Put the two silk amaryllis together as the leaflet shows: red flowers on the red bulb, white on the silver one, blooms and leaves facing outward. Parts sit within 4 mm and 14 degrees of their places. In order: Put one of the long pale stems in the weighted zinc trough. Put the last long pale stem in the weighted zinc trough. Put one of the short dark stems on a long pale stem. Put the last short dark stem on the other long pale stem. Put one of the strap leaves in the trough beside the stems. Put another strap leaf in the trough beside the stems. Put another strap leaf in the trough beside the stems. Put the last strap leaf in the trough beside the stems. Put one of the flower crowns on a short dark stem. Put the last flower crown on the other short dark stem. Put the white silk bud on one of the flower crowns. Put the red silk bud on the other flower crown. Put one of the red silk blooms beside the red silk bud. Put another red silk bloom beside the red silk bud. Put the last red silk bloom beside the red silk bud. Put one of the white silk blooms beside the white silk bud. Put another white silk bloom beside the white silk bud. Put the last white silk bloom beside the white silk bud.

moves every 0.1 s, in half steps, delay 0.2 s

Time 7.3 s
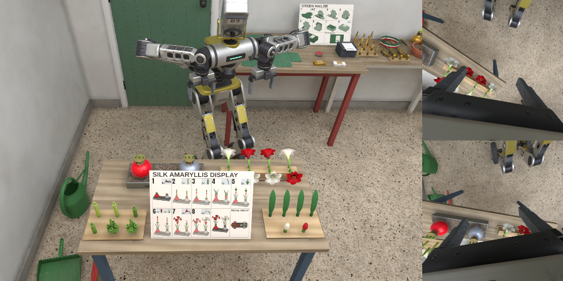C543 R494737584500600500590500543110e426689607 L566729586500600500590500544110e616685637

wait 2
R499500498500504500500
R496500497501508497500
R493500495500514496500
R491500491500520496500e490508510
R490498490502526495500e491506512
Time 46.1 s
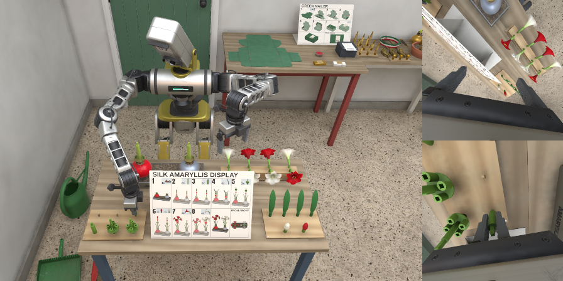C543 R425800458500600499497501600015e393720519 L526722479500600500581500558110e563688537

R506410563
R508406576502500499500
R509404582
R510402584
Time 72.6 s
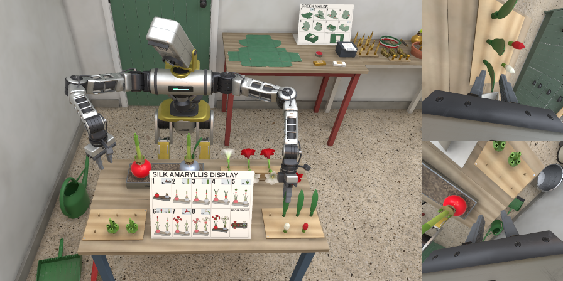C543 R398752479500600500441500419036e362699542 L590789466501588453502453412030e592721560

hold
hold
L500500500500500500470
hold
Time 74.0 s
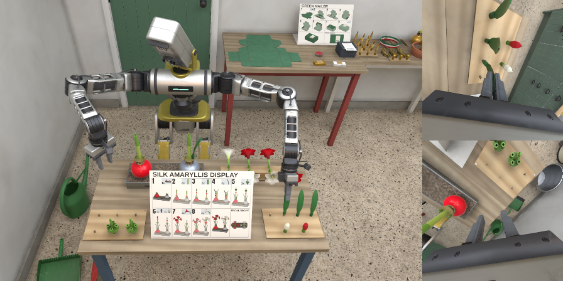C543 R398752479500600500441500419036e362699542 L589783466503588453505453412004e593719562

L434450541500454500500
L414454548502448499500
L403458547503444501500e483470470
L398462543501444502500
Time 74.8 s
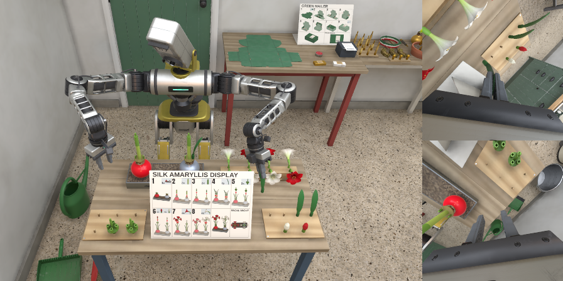C543 R398752479500600500441500419036e362699542 L554764482532589467563454437004e586709552

L388464526501448502500e412460421
L389462523501448502500e405462429
L397464521501452502500e404452446
L413464516501456502500e408440467
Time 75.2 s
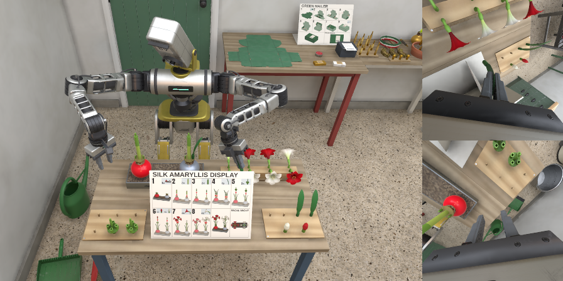C543 R398752479500600500441500419036e362699542 L530756488542589482582455465004e569701535

L436472513501466502500e428452481
L456482508501476502500e450472489
L479492503500488500500e475486496
L493498499500496500500e490494499
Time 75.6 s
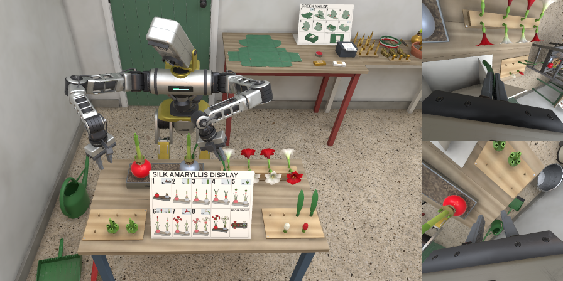C543 R398752479500600500441500419036e362699542 L516750491544589494588455488004e553691530

hold
hold
B500500499
B499500493
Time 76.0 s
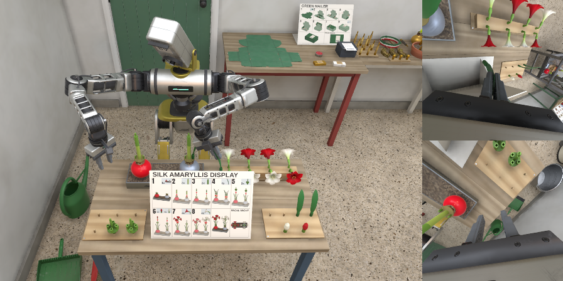C543 R398752479500600500441500419036e362699542 L515750491545589495589455489004e552690530

B499500481
R498500501 B498500466
B497500453
R497500502500502500500 B495500442
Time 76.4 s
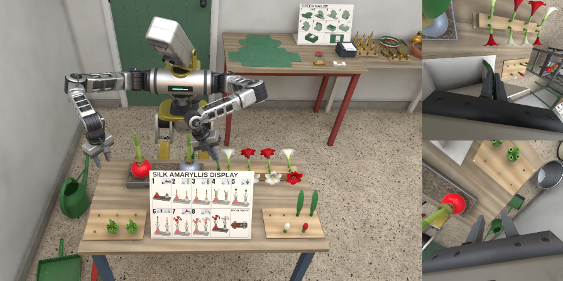C543 R392752483500600500437500422036e359699548 L509750489544589492588455484004e548690526

L498498501 B495500434
B495501428
L497500499 B495501425
R500500500 B494500424
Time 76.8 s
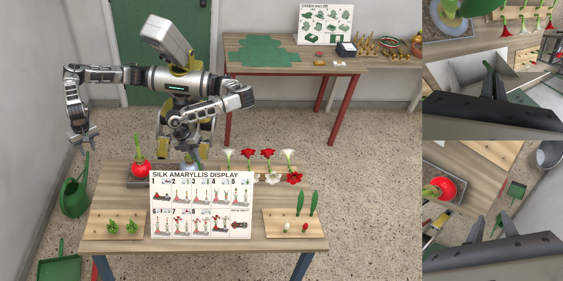C543 R370752502500600500423500437036e350699572 L486750485542589484583455468004e532690515

B494500427
B495500432
B496501440
R502500499 B497500450
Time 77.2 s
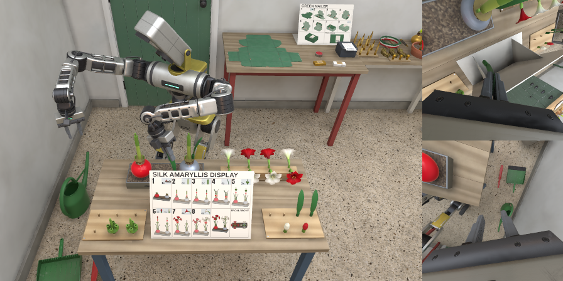C543 R351752529500600499411500455036e347699601 L460750487538589475575455451004e511690506

R502500499 B497500463
L502500499 B498500476
R501500497
R503500496 L503500498
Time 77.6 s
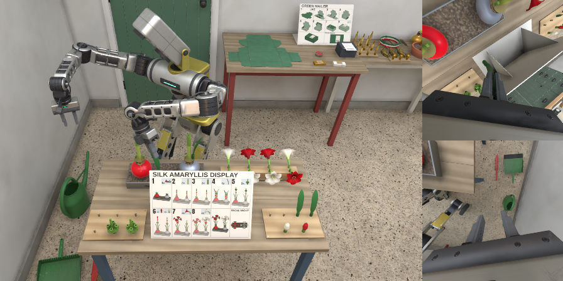C543 R343752545500600499406500466036e347699617 L446750490534589471568455442004e499690502

hold
hold
hold
hold
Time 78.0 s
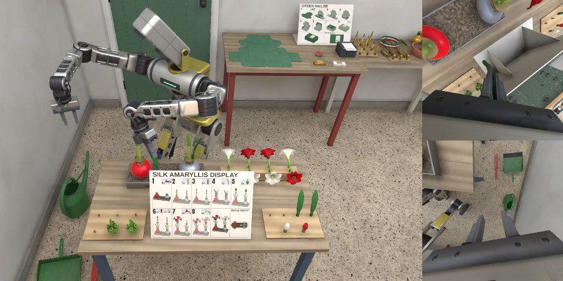C543 R343752544500600500406500466036e347699616 L447750490534589471568455442004e499690502

L485500502498492505500
L467502507498482513500
L438504516500468516500
L413506528501456518500
L398506548505448513500
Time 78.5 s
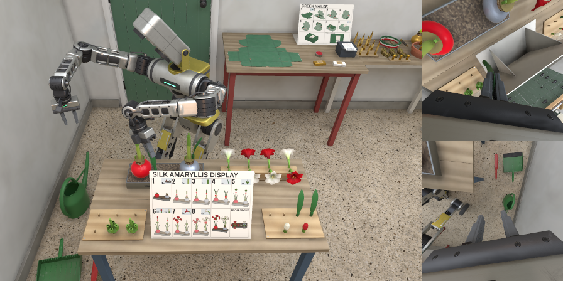C543 R343752544500600500406500466036e347699616 L440750491531592475578460452004e494691503

L398502564507444505500e391516542
L414492575509446495500e393510555
L434486578508452489500e405502564
L457486563504464486500e428504556
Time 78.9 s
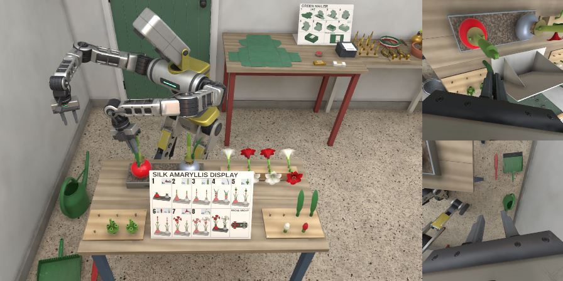C543 R343752544500600500406500466036e347699616 L421750501533594490592465481004e472695511

L478490542499476487500e450506542
L491496521500488491500e475508521
hold
hold
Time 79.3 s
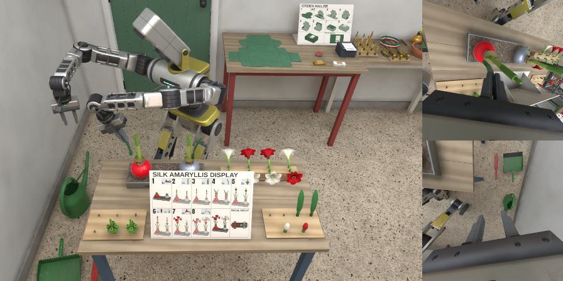C543 R343752544500600500406500466036e347699616 L413748513543590501590457502004e461696520

hold
hold
L511500499
L521502500e519482489
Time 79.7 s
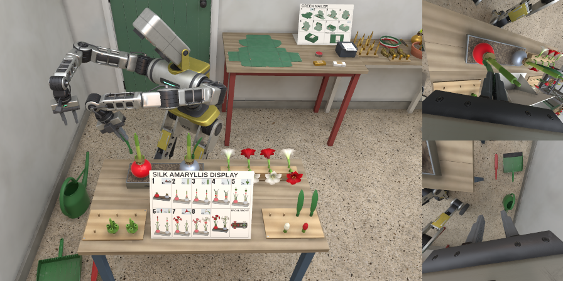C543 R343752544500600500406500466036e347699616 L413748514544590501590456503004e461696520

L521508500e520480491
L514514501e513488495
L507520501
L504522500
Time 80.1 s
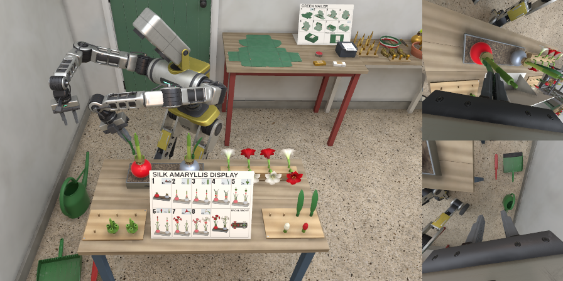C543 R343752544500600500406500466036e347699616 L417750514544590501590456503004e464693518

L502524499
L500522500
L500522500
L500516500
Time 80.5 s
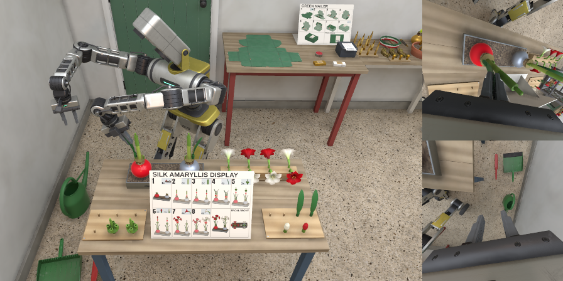C543 R343752544500600500406500466036e347699616 L417755514544590501590456502004e464695517

L500508500
hold
hold
L500502500500502500516
hold
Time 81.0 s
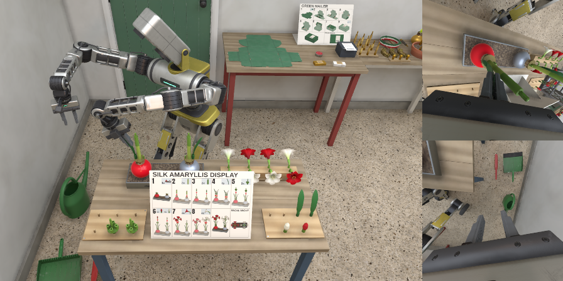C543 R343752544500600500406500466036e347699616 L417756514544590501590456503004e464696517

L500502500500500500500
hold
L496492500
L490480499
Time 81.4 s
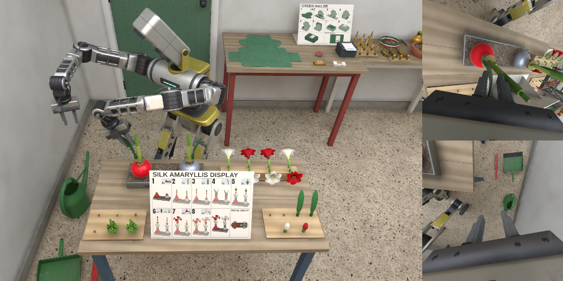C543 R343752544500600500406500466036e347699616 L417756514544590501590456502020e464696517

L482464501
L475450500
L476442498501504502500
L484442493500512504500
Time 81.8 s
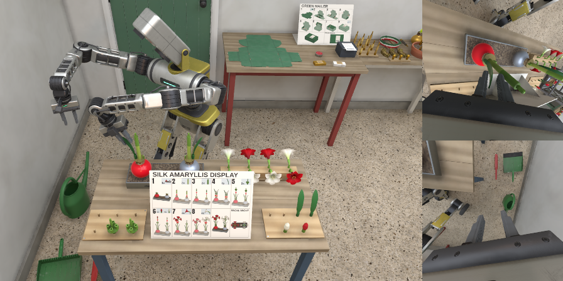C543 R343752544500600500406500466036e347699616 L413748514544590501590456502020e461695520

L505450481498524513500e530458497
L534462467496536521500e578438468
L566476454494546522510
L592492447490552515500
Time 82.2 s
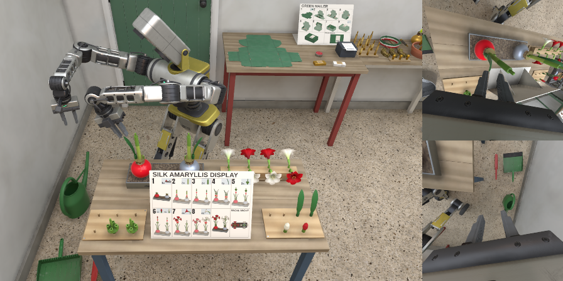C543 R343752544500600500406500466036e347699616 L417738508533594491593466484023e467687519

L604508444488554507500
L609522449487554501500e629488460
L611534452486554496500e623500470
L610540455488552491500e617512476
